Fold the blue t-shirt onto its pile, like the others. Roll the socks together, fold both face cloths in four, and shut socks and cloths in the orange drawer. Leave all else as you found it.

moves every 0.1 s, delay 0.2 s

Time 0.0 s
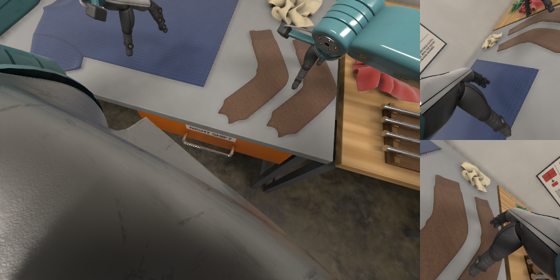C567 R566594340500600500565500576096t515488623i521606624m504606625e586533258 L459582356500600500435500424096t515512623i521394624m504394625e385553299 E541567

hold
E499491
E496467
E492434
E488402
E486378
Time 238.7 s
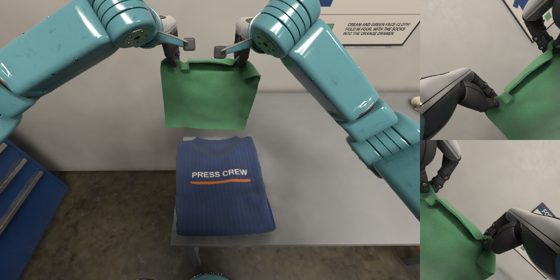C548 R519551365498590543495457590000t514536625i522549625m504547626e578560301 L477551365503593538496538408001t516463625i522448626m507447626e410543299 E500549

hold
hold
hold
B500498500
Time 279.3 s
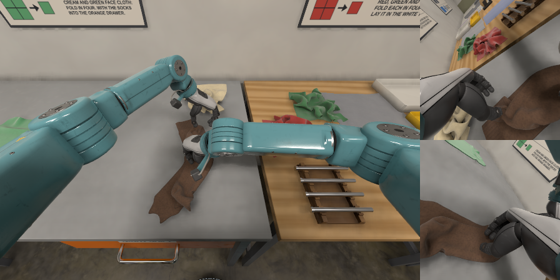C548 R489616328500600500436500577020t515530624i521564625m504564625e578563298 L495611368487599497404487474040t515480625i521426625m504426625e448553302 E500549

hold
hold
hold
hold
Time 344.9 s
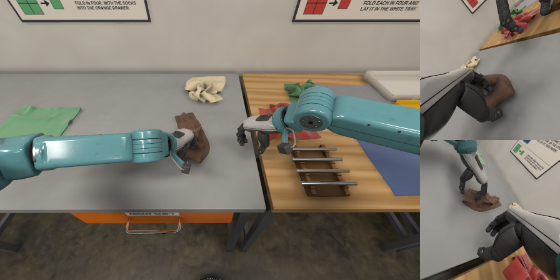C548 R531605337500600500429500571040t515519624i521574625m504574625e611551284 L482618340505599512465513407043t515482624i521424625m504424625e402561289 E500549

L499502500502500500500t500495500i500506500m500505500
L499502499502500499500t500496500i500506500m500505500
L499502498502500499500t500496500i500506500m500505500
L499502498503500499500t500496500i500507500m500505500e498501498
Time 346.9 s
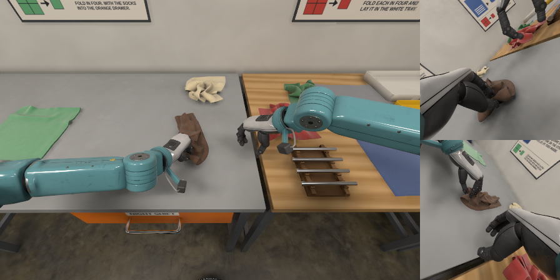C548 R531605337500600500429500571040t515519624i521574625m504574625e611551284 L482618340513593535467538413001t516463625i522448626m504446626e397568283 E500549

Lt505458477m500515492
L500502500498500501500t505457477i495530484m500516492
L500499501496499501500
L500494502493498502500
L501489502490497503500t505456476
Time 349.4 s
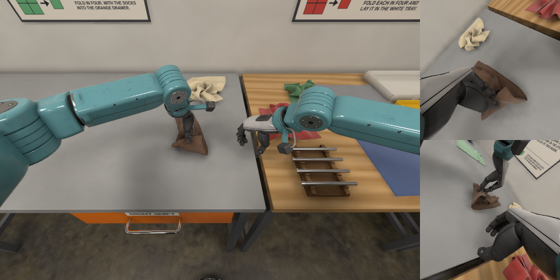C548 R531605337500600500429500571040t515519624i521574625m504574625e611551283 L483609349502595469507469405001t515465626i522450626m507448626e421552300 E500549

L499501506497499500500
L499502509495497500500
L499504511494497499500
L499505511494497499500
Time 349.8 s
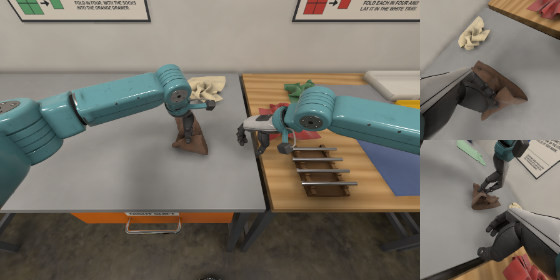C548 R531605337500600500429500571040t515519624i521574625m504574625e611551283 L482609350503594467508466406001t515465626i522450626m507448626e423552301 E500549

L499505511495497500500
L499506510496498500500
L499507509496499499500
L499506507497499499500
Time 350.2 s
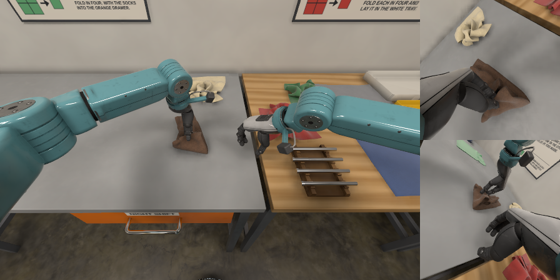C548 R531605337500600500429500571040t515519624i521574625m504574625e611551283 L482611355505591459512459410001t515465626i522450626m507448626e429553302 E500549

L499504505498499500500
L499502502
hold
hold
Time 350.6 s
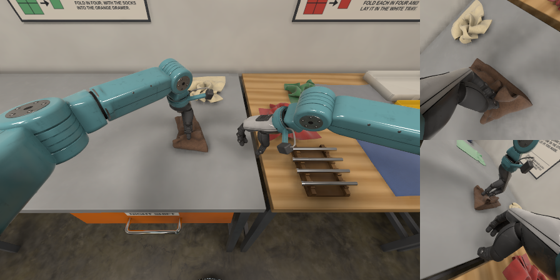C548 R531605337500600500429500571040t515519624i521574625m504574625e611551283 L482613357506589455513455412001t515465626i522450625m507448626e433553302 E500549

L499501501507500501500t506456477
L499501501514500502500t504469486i497515492m498506495
L499501501516499502500t501496496i499493499m499488499
L500501503515499502500t500517499i500477500m498477499
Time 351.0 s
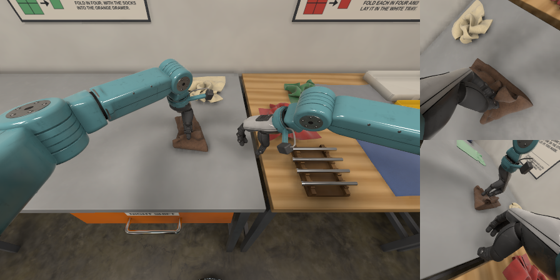C548 R531605337500600500429500571040t515519624i521574625m504574625e611551283 L481613357505592461513461409001t515465626i522450626m507448626e429554302 E500549

L500501504514499502500t500522500i497475500m499479500
L500500503513500502500t501523500i498478499m499485500e490499498
L499500503513500502500t501515498i498491499m499495500
L499500504512499502500t500503499i500498500
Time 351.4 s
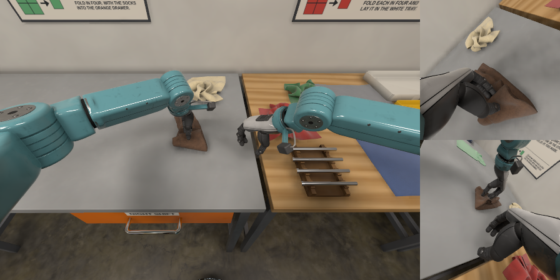C548 R531605337500600500429500571040t515519624i521574625m504574625e611551283 L481614359503598482515482403038t515480625i522428626m505426625e424554300 E500549

L500501503511499501500t500497500
L500500503510500501500
L499500504510500502500t500496501i500501500
L499500504509499502500t500497501
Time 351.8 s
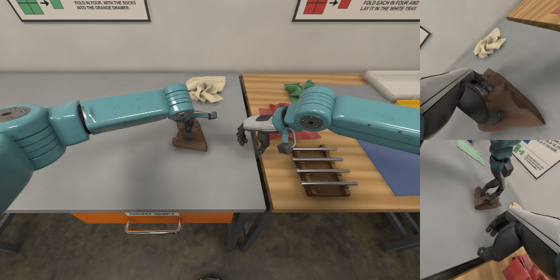C548 R531605337500600500429500571040t515519624i521574625m504574625e611551283 L481614361500600500516499401048t515486624i521423625m504423625e421555300 E500549

L499501504508499502500
L499501504508499501500t500498500
L500501503508500501500
L500500503507500501500
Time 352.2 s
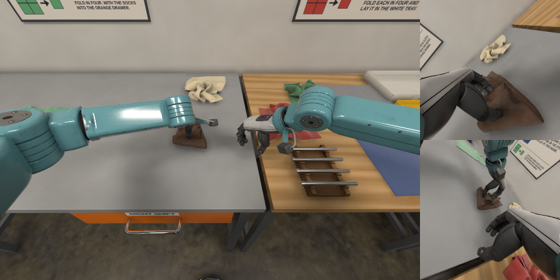C548 R531605337500600500429500571040t515519624i521574625m504574625e611551283 L480614364498599512517513402045t515483625i521423625m504423625e421557299 E500549

hold
hold
hold
hold
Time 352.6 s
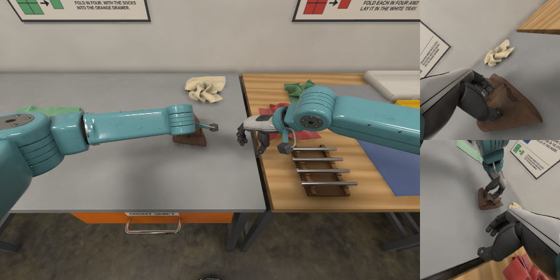C548 R531605337500600500429500571040t515519624i521574625m504574625e611551283 L480613365497598520517520404044t515482624i521423625m504423625e421558299 E500549

L500499501501500500500t499502500i500499500m500499500
L500498501t499507500i500495500m500495500
L499495501500501500500t500507500e498494501
L500493501500502500500t500506500e497492501
L500491500500502500500t500504500
L501491499500503500500t500501500
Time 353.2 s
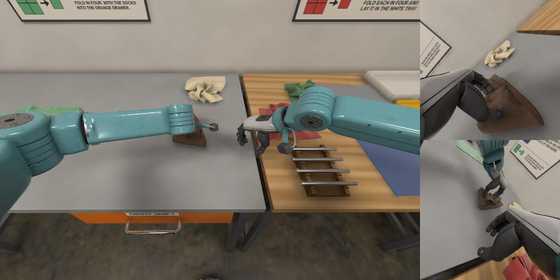C548 R531605337500600500429500571040t515519624i521574625m504574625e611551283 L480612365497598520516521403054t515488624i521419625m504419625e420556299 E500549

L501488497501506500500t501499500
L501487494502509500500
L501489491503510500500t500498500
L501493488504510500500t500499500
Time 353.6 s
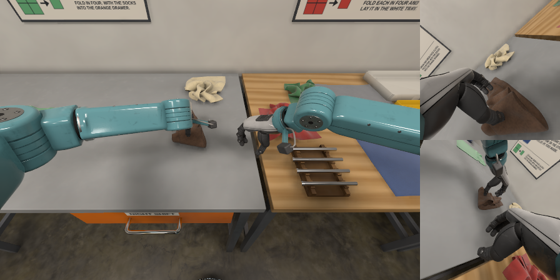C548 R531605337500600500429500571040t515519624i521574625m504574625e611551283 L481608364498598522509522403056t515490624i521418625m504418625e417553299 E500549

L501500483505510500500
L501505480505509500500
L501510483504507500500
L501511489503506500500e492504495
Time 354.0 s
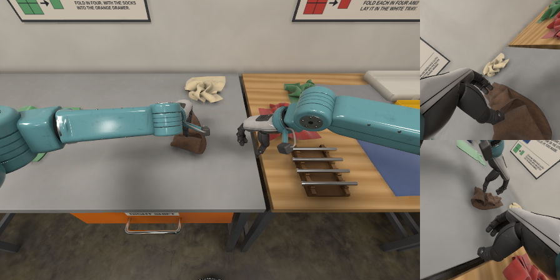C548 R531605337500600500429500571040t515519624i521574625m504574625e611551283 L481606358502596528495528404055t515489624i521418625m504418625e410554296 E500549

L501511495502504500500
L500508498501503500500
hold
L500501500
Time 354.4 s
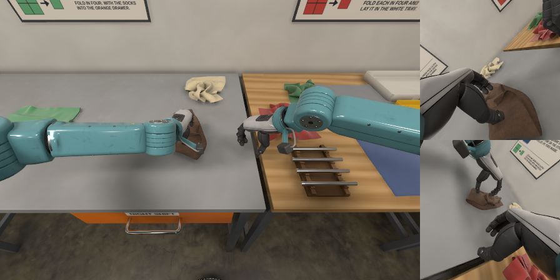C548 R531605337500600500429500571040t515519624i521574625m504574625e611551283 L482610355504595532488532406055t515489624i521418625m504418625e408556294 E500549

hold
hold
L499498497500503500500
L499497493499506500500
L498497490497509500500
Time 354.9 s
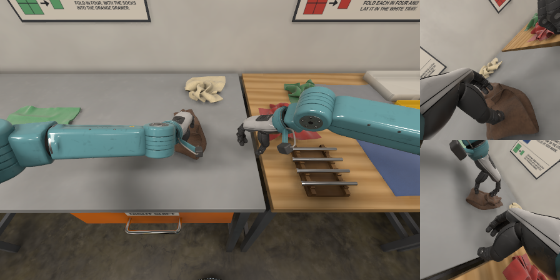C548 R531605337500600500429500571040t515519624i521574625m504574625e611551283 L482611354504595532486532406055t515489624i521418625m504418625e407556294 E500549

L498498488496511501500
L497500486495512501500
L498504486495512501500
L498507488496512502500
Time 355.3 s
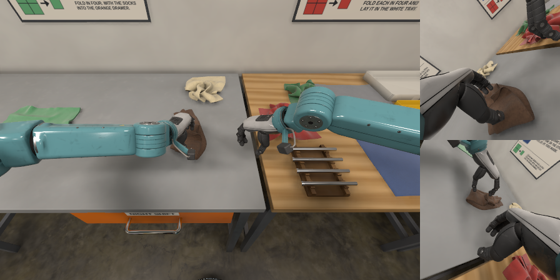C548 R531605337500600500429500571040t515519624i521574625m504574625e611551283 L481609350507596528475529408055t515489624i521418625m504418625e403554292 E500549

L498510491496511502500e494492498
L500511495495508502500
L500510499494504502500
L500511501494501502500
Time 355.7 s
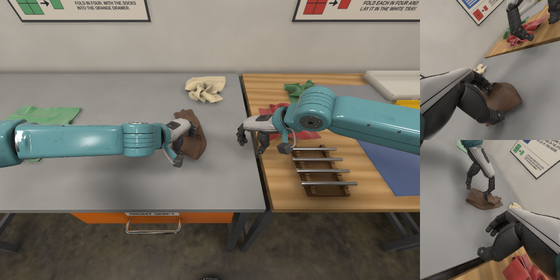C548 R531605337500600500429500571040t515519624i521574625m504574625e611551283 L480613345509598520457522412055t515489624i521418625m504418625e399550291 E500549

L501511501495500503500
L501509501496500503500
L500506501497500502500
hold
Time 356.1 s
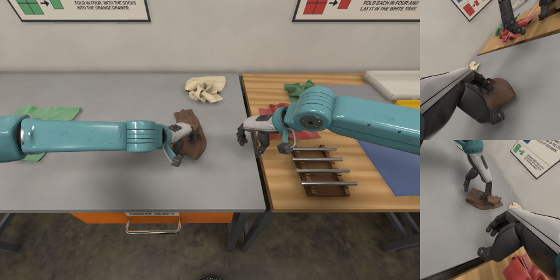C548 R531605337500600500429500571040t515519624i521574625m504574625e611551283 L481618344506599512455513412055t515489624i521418625m504418625e402550292 E500549

L500502500
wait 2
L500501501t500497500i500503500m501502500
Lt500495500i500505500m500505500
L500501501501500499500i500505500
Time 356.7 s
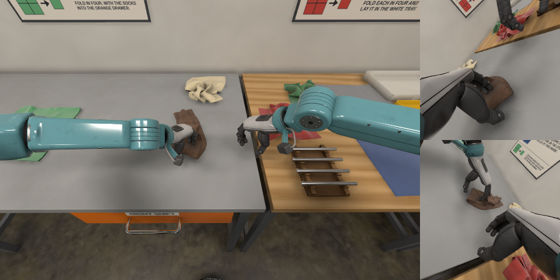C548 R531605337500600500429500571040t515519624i521574625m504574625e611551284 L481618345505599510455511412055t515489624i521418625m504418625e402550293 E500549

L500501500t500495500i500505500m500505500
L500501499502499499500t500496500i500505500m500504500
L500501499502500499500t500496500i500505500m500504500
L499501499502500499500t500496500i500505500m500504500
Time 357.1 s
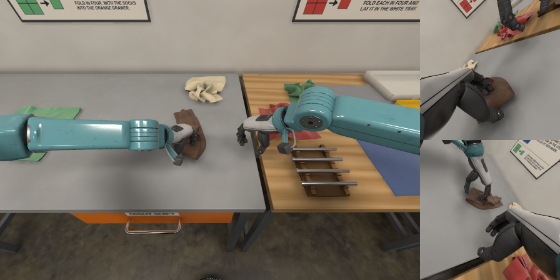C548 R531605337500600500429500571040t515519624i521574625m504574625e611551284 L481618345505599510455512412046t515485625i521424625m504423625e402550293 E500549

L499501500502500499500t500496500i500505500m500504500
L500501500502500498500t500495500i500505500m500504500
L500502499503500498500t500495500i500505500m500504500
L500502499503500499500t500495500i500505500m500504501
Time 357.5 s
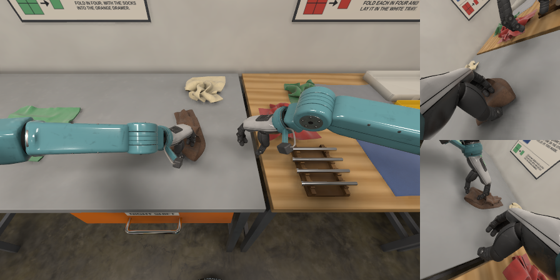C548 R531605337500600500429500571040t515519624i521574625m504574625e611551284 L481618345507599514455516412036t515480625i521430625m504428625e401552291 E500549

L499502499503500499500t500495500i500505500m500504501
L500502500503500498500t500494500i500505500m500505500
L500502500503500498500t500494500i500506500m500506500
L500502500504500498500t500494500i500506500m500506500
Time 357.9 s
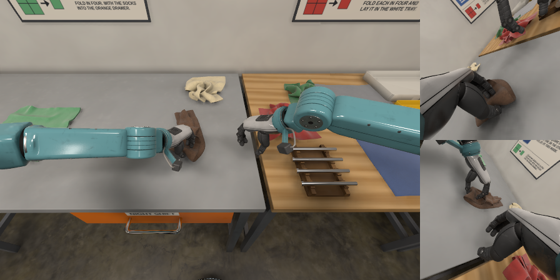C548 R531605337500600500429500571040t515519624i521574625m504574625e611551284 L480618345509598518456520413026t515475625i521436626m504433626e399554290 E500549

L499502499504500498500t500495500i500506500m500506500
L499503499503500498500t500494500i500507500m500507500
L499503499503500498500t500494499i500507499m500507499
L500503499504500499500t500494500i500508499m500507499
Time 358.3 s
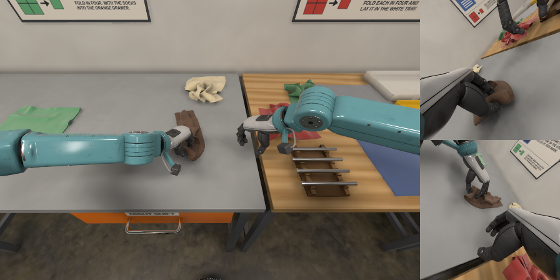C548 R531605337500600500429500571040t515519624i521574625m504574625e611551284 L481618345511597522456525414015t515469625i521441626m504438626e398556289 E500549

L500503499504500498500t500494500i500507499m500507499
L500503500504500498500t500496499i499507498m500507499
L500504501503500498500t501499499i499504499m500507499
L500504501502500499500t502481494i498513495m501507496
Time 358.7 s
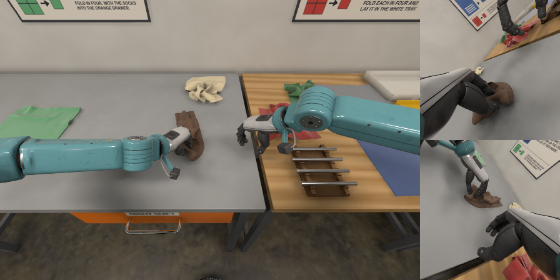C548 R531605337500600500429500571040t515519624i521574625m504574625e611551284 L481618345514595528457532415006t515466626i522447627m504444627e397559287 E500549

Lt504466486i497522490m501511493
Lt506456477i497528484m501514491
hold
hold
